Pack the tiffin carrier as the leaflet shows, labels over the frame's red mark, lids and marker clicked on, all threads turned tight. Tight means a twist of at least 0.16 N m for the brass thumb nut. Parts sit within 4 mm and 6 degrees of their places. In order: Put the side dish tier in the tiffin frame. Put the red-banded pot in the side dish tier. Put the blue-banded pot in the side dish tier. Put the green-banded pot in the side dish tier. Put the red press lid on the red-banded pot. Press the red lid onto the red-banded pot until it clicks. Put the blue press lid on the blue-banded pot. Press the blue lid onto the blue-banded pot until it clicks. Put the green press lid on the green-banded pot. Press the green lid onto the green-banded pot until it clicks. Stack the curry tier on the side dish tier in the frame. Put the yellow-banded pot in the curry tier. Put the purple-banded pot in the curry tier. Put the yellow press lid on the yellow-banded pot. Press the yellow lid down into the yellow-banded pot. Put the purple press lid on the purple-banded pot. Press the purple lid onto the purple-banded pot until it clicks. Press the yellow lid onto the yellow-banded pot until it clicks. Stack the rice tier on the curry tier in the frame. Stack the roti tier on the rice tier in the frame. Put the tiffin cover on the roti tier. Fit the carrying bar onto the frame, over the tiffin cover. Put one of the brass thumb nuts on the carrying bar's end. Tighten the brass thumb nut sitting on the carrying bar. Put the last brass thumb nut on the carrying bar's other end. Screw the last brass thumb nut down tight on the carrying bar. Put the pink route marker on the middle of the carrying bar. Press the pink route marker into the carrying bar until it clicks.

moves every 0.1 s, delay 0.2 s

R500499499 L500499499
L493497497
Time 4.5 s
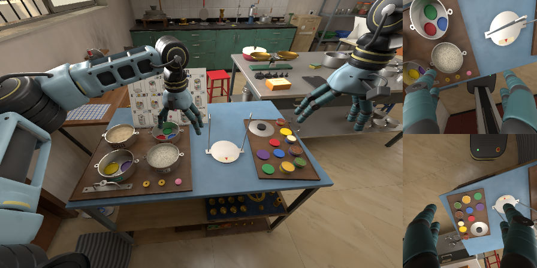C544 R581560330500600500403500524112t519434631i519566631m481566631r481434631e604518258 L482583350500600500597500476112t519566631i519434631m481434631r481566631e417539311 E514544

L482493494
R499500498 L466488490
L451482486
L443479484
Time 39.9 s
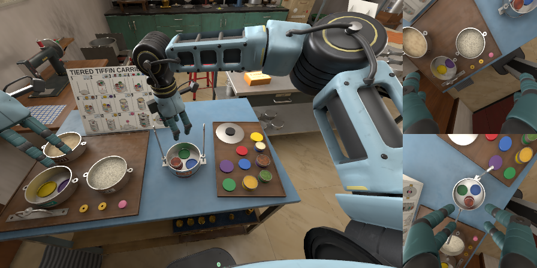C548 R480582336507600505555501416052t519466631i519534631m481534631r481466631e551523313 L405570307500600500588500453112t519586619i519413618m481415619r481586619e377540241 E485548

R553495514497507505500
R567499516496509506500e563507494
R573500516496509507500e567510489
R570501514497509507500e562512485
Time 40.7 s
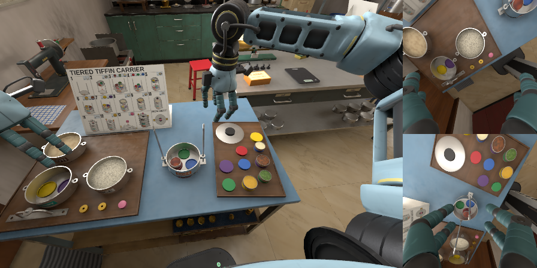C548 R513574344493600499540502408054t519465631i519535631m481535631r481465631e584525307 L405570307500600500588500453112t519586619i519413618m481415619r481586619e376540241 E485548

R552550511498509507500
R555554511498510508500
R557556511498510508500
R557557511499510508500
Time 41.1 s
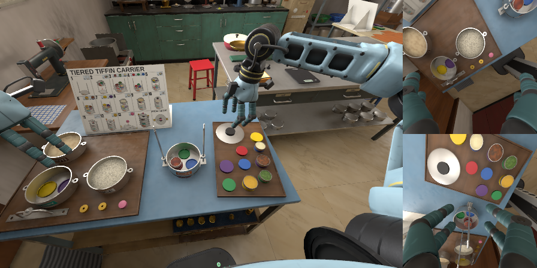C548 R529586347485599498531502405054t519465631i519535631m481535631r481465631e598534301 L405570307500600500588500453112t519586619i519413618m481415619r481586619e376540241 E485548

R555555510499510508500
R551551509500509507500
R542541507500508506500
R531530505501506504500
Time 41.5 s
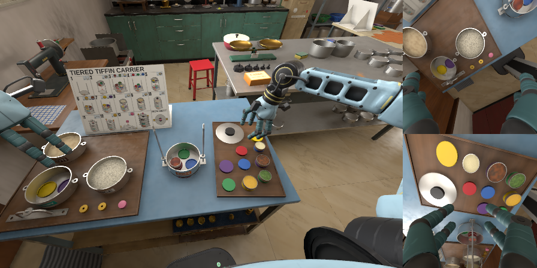C548 R548606352474597498519503402054t519465631i519535631m481535631r481465631e609545292 L405570307500600500588500453112t519586619i519413618m481415619r481586619e376540241 E485548

R517516503
R507506501
hold
R500499499500500500500
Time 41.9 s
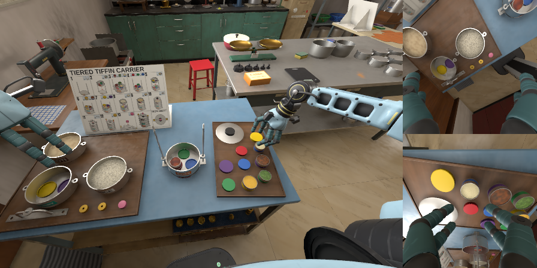C548 R560618354468595500511504401054t519465631i519535631m481535631r481465631e613549288 L405570307500600500588500453112t519586619i519413618m481415619r481586619e376540241 E485548

hold
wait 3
R499499499
R498499499
hold
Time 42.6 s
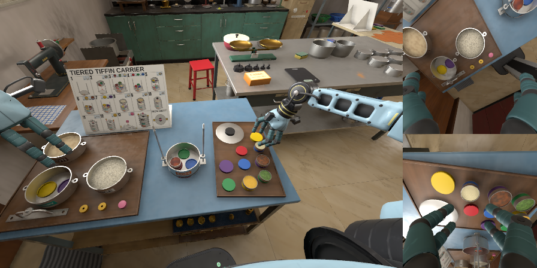C548 R561618354468595500511504401054t519465631i519535631m481535631r481465631e613549288 L405570307500600500588500453112t519586619i519413618m481415619r481586619e376540241 E485548

hold
hold
R499510499
R498520499e495500506
R498526499
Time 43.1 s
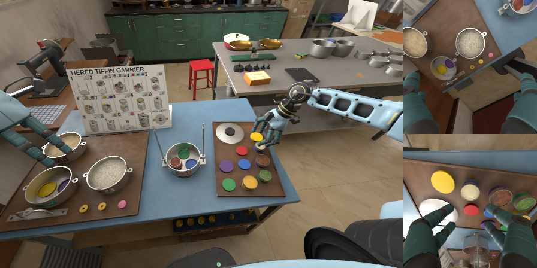C548 R561618354468595500511504401054t519465631i519535631m481535631r481465631e613549288 L405570307500600500588500453112t519586619i519413618m481415619r481586619e376540241 E485548

R499526499
R499523499
R500519498
R500512498
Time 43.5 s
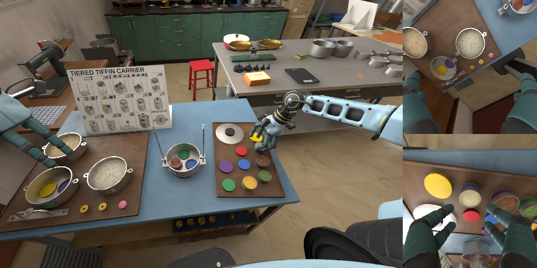C548 R560627354468595500511503401054t519465631i519535631m481535631r481465631e611550290 L405571307500600500588500453112t519586619i519413618m481415619r481586619e376540241 E485548

hold
hold
hold
Rt500506500i500494500m500494500r500506500
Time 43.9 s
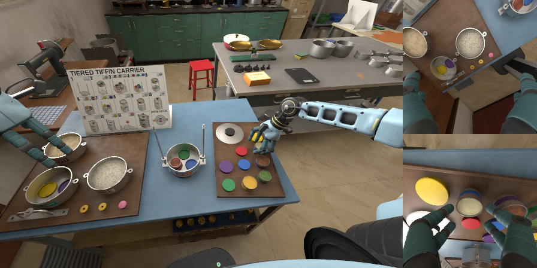C548 R560632354468595500511504401054t519465631i519535631m481535631r481465631e610552291 L405571307500600500588500453112t519586619i519413618m481415619r481586619e376540241 E485548

Rt500512500i500488500m500488500r500512500
Rt500512500i500488500m500488500r500512500
Rt500505500i500489500m500489500r500511500
Rt500501499i500496499m500498499r500502499
Rt500505499i500490498m500495498r500505498
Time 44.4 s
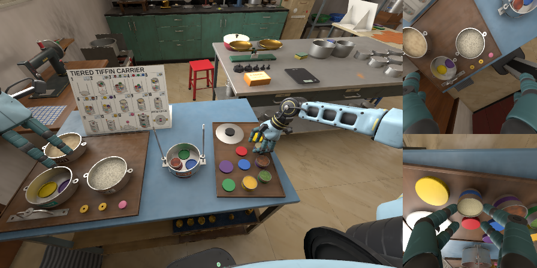C548 R560632354468595500511504401040t519473631i519529631m481526631r481474631e610552291 L405571307500600500588500453112t519586619i519413618m481415619r481586619e376540241 E485548

Rt500510497i500485495m500491496r500509496
Ri500486496
Rt500512497i500483495m500491497r500509497
Ri500483496m500495499r500505499
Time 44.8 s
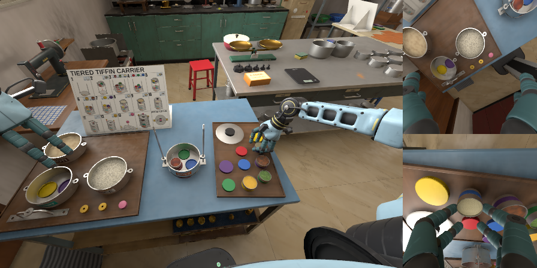C548 R560632354468595500511504401039t519473631i519528631m481519629r481481629e610552291 L405571307500600500588500453112t519586619i519413618m481415619r481586619e376540241 E485548

hold
hold
R500493499
R500485499
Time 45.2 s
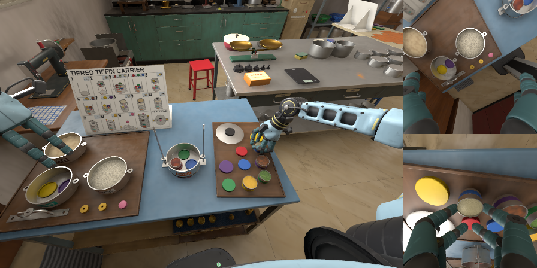C548 R560632354468595500511504401038t519474630i519528631m481511627r481489627e610552291 L405571307500600500588500453112t519586619i519413618m481415619r481586619e376540241 E485548

R499469499500501500500
R496454499500502500500
R486443496500505500500
R474440492500508500500
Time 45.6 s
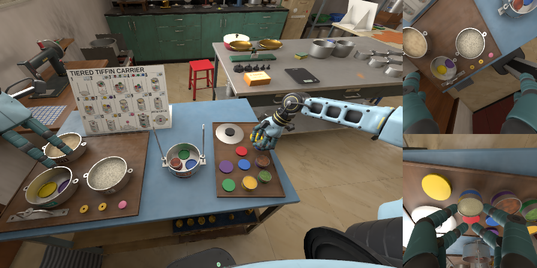C548 R560626354468595500511504401038t519474630i519528631m481510627r481489627e611551289 L405571307500600500588500453112t519586619i519413618m481415619r481586619e376540241 E485548

R463441489500511500500
R455444487499512500500e493484508
R450446486499512500500e489481513
R449447485499512500500e485478516
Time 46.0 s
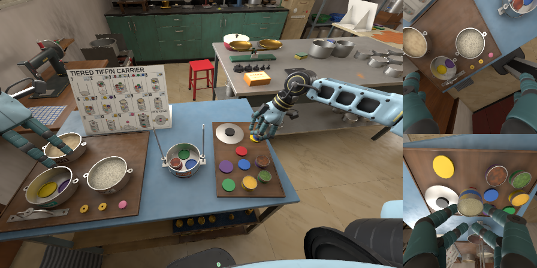C548 R551605352468595504500504400038t519474630i519528631m481510627r481490627e613548287 L405571307500600500588500453112t519586619i519413618m481415619r481586619e376540241 E485548

R448447485500512500500e482477518
R449447485500512501500e478474519
R450449485500511501500e475472519
R453452486500511501500
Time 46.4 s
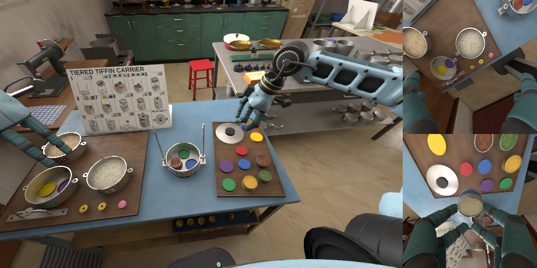C548 R533586347470595508485504401038t519474630i519528631m481510627r481490627e608540292 L405570307500600500588500453112t519586619i519413618m481415619r481586619e376540241 E485548

R459462488500509501500
R463474489500508501500
R458486488500508501500
R450494486500509500500
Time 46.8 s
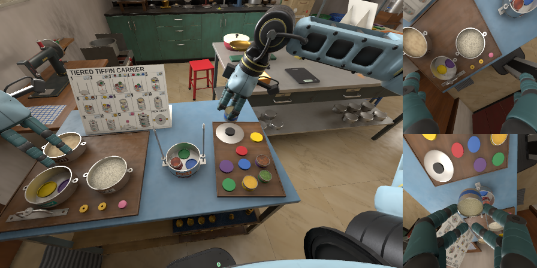C548 R517571343471595512473504404038t519474630i519528631m481510627r481490627e600530298 L405570307500600500588500453112t519586619i519413618m481415619r481586619e376540241 E485548

R442499484500509500500e456479518
R440504483500510501500
R448516485500510501500
R460531488500509501500
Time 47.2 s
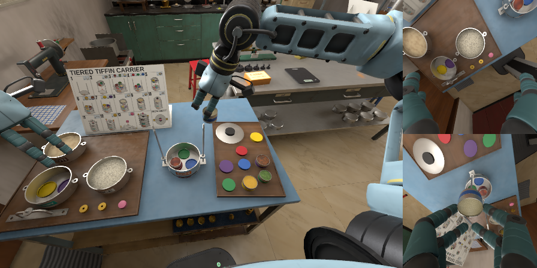C548 R502569340473595515464504407038t519474630i519528631m481510627r481490627e588524304 L405570307500600500588500453112t519586619i519413618m481415619r481586619e376540241 E485548

R476549492500508501500
R489563496500507501500
R497570498e491520512
R501573499e492523512
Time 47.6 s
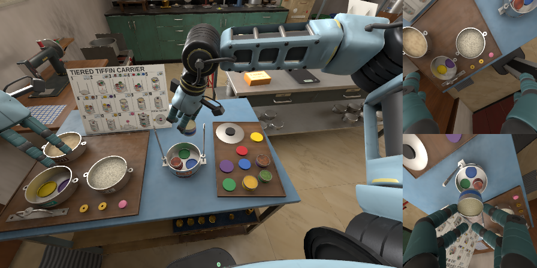C548 R486578336475595518453504412038t519474630i519528631m481510627r481490627e575521309 L405570307500600500588500453112t519586619i519413618m481415619r481586619e377540241 E485548

R502572498e492524511
R503568498
R502555498
R502540499
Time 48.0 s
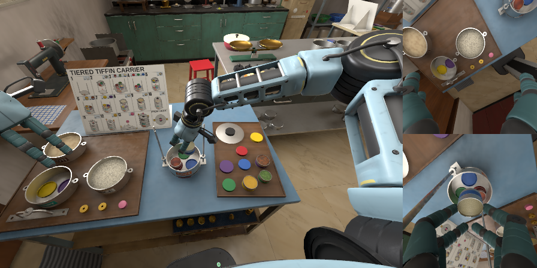C548 R485606335475595519450504414038t519474630i519528631m481510627r481490627e571529313 L405570307500600500588500453112t519586619i519413618m481415619r481586619e376540241 E485548

R502523499
hold
hold
hold
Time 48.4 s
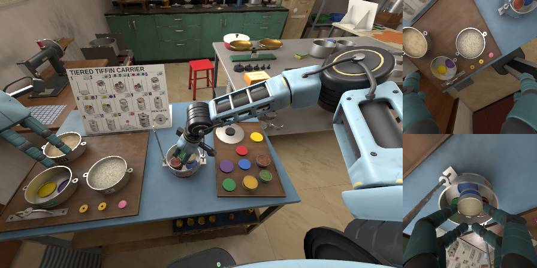C548 R485619335475595519450504414038t519474630i519528631m481510627r481490627e568535316 L405570307500600500588500453112t519586619i519413618m481415619r481586619e377540241 E485548

hold
hold
R502500500
R503500500
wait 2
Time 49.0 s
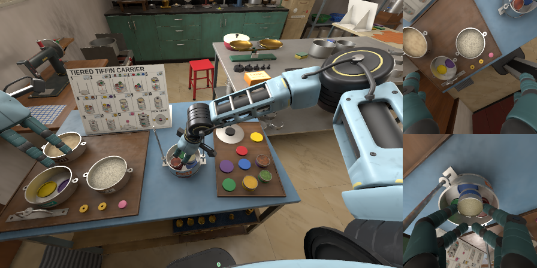C548 R485620335475595519450504414038t519474630i519528631m481510627r481490627e569536316 L405570307500600500588500453112t519586619i519413618m481415619r481586619e377540241 E485548

hold
R502509501
R502518503
R503523504
R503521504
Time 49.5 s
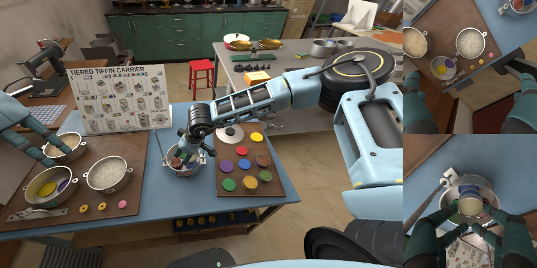C548 R486620336475595519450504414038t519474630i519528631m481510627r481490627e569536316 L405570307500600500588500453112t519586619i519413618m481415619r481586619e377540241 E485548

R502516502
R501511500
R501506499
hold
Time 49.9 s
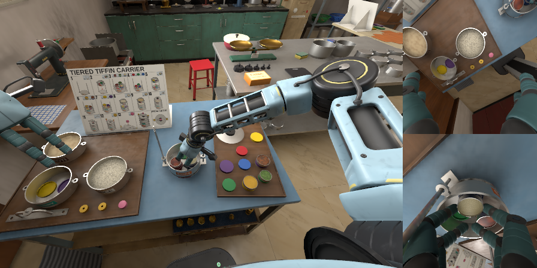C548 R486628337475595519450504414038t519474630i519528631m481510627r481490627e568540317 L405570307500600500588500453112t519586619i519413618m481415619r481586619e377540241 E485548

hold
hold
R501500499t500505499i500491498
Rt500499500i500499500
Rt500498500i500502500m500502500r500498500
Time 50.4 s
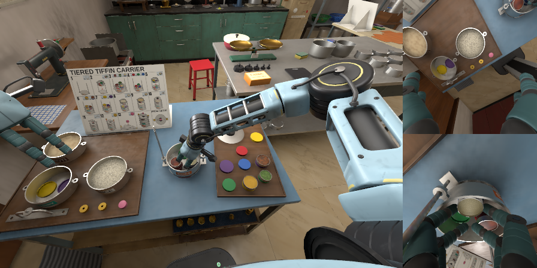C548 R486630337475595519450504414038t519474630i519528631m481510627r481490627e567541317 L405570307500600500588500453112t519586619i519413618m481415619r481586619e377540241 E485548

Rt500496500i500504500m500505500r500495500
Rt500493500i500507500m500515502r500485502
Rt500493500m500517503r500483503
Rt500498500i500501500m500515503r500485503
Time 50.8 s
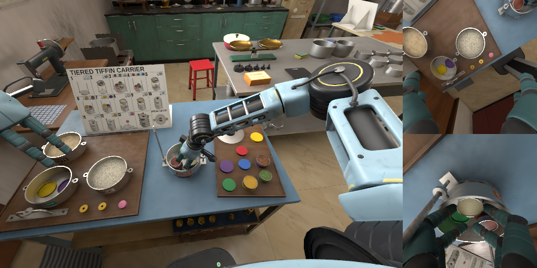C548 R486630337475595519450504414045t519470631i519531631m481513627r481487627e567541317 L405570307500600500588500453112t519586619i519413618m481415619r481586619e377540241 E485548

Rm500513503r500490502
R500491498t500501501m500514503e499493499
R498477496m500514503r500497501
R496457495m500508501
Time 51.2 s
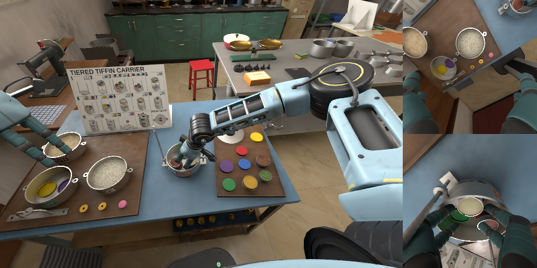C548 R486629337474595519450504414051t519467631i519534631m481526629r481470630e567541317 L405570307500600500588500453112t519586619i519413618m481415619r481586619e376540241 E485548

R497440495m500501500r500499500
R498428497m500497500
R499423498e512468488
R500422499m500498500e509469487
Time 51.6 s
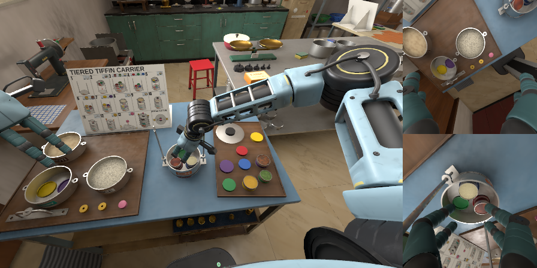C548 R485617336475595519450504414050t519467632i519533631m481536631r481468631e569535315 L405570307500600500588500453112t519586619i519413618m481415619r481586619e377540241 E485548

R501422499t500498500i500502500m500501500r500497501
R501430499499498500500r500497501
R502440499499495500500r500497500
R510459499499491500500
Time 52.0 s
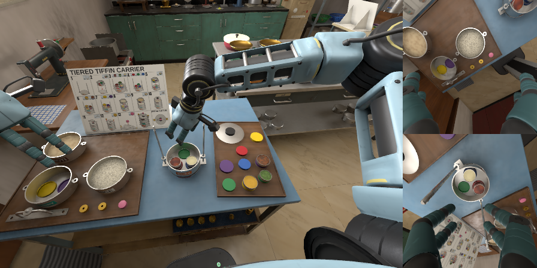C548 R485587336474595519450504414051t519467632i519534631m481534632r481467631e573524311 L405570307500600500588500453112t519586619i519413618m481415619r481586619e377540241 E485548

R523476499500489500500
R541490496500486501500
R557497489499483500500
R567506484499480500500
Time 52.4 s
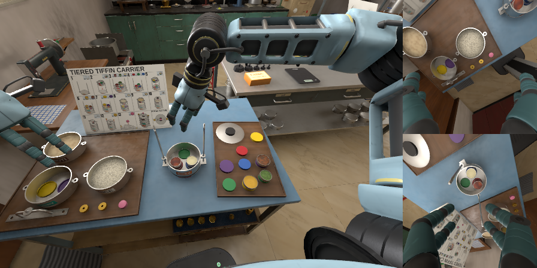C548 R489573336472595516459504409053t519466632i519535631m481535632r481465631e578521308 L405570307500600500588500453112t519586619i519413618m481415619r481586619e377540241 E485548

R571515481499479500500e562530468
R569528481499478500500e556534464
R564540482498477499500
R559549483498476499500
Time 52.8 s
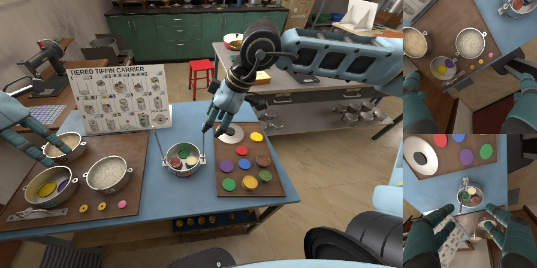C548 R511576330468594509481503402053t519466632i519535631m481535632r481465631e597529300 L405570307500600500588500453112t519586619i519413618m481415619r481586619e376540241 E485548

R556554484498476499500
R555555484499477499500
R555555483499477499500
R553553484499478499500
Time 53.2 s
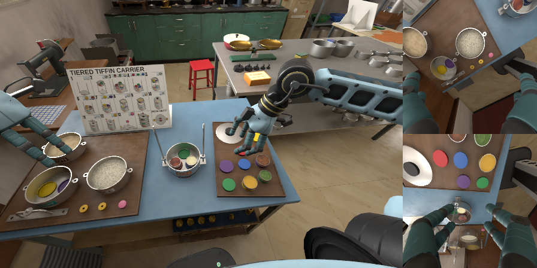C548 R532593325467594498510502401053t519466632i519535631m481535632r481465631e613543286 L405570307500600500588500453112t519586619i519413618m481415619r481586619e376540241 E485548

R551551485499479499500
R542542488499483499500
R532532490500487498500
R519519494500492498500
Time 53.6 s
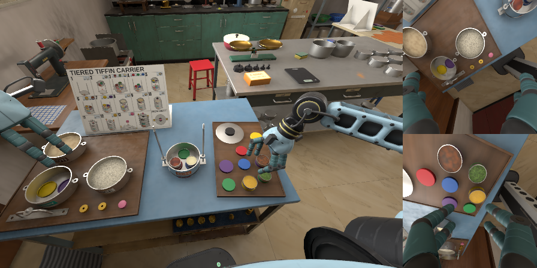C548 R550612320468594489536501407053t519466632i519535631m481535632r481465631e620552272 L405570308500600500588500453112t519586619i519413618m481415619r481586619e376540241 E485548

R509509496500496499500
hold
hold
hold
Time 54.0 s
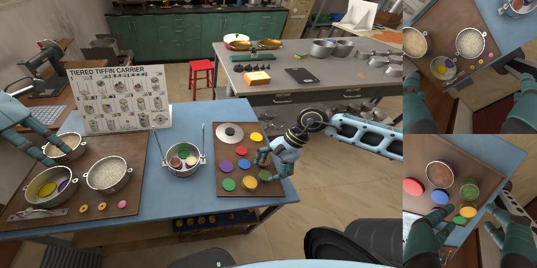C548 R557618318470594485545500410053t519466632i519535631m481535632r481465631e622554268 L405570308500600500588500453112t519586619i519413618m481415619r481586619e376540241 E485548

hold
hold
hold
R499499499
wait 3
R500510500
R500520500
R500526500
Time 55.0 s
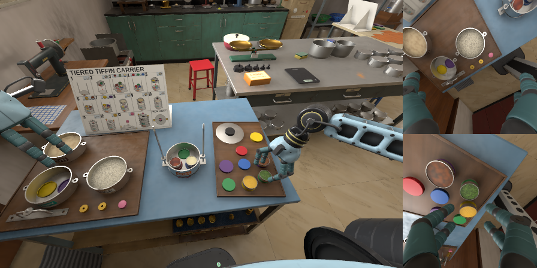C548 R557618318471594485544500410053t519466632i519535631m481535632r481465631e622554268 L405570308500600500588500453112t519586619i519413618m481415619r481586619e376540241 E485548

R500526499
R500523499
R500519499
R500512499
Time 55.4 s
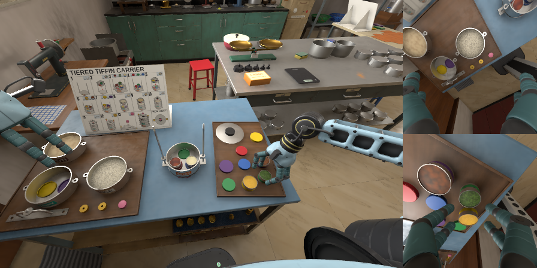C548 R556626318471594485545500410053t519466632i519535631m481535632r481465631e621553270 L405570308500600500588500453112t519586619i519413618m481415619r481586619e376540241 E485548

hold
R500501499
hold
hold
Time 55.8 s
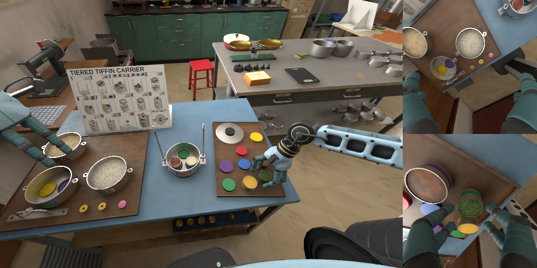C548 R556631318471594485545500410053t519466632i519535631m481535632r481465631e620553272 L405570308500600500588500453112t519586619i519413618m481415619r481586619e376540241 E485548

Rt500512500i500488500m500488500r500512500
hold
Rt500513500i500488500m500487500r500512500
Rt500503499i500497499m500498499r500501499
Rt500506497i500490497m500495497r500504498
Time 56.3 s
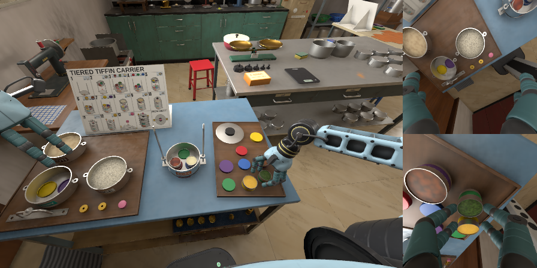C548 R556631318471594485544500410040t519473632i519529632m481527632r481472631e620553272 L405570308500600500588500453112t519586619i519413618m481415619r481586619e376540241 E485548

Rt500509496i500484495m500491496r500509497
Rt500510497i500482495m500489496r500511497
hold
Rm500497499r500504499
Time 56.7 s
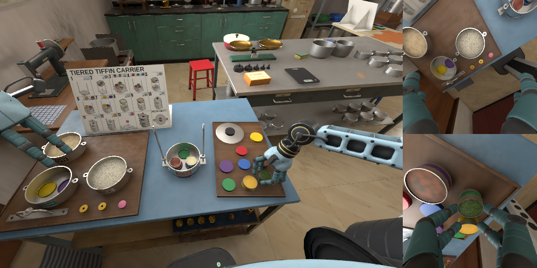C548 R556631318471594485544500410039t519474631i519529631m481520629r481478630e620553272 L405570308500600500588500453112t519586619i519413618m481415619r481586619e376540241 E485548

hold
hold
R500493499
R500484499
R499468500500498500500
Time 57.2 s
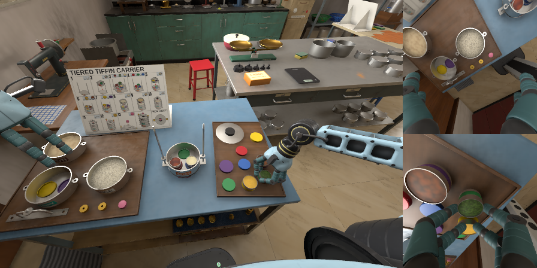C548 R556631318471594485544500410038t519474631i519528631m481513627r481486628e620553272 L405570308500600500588500453112t519586619i519413618m481415619r481586619e376540241 E485548

R496454501500496500500
R485443504500490500500
R473440508500484500500
R460441513500479500500
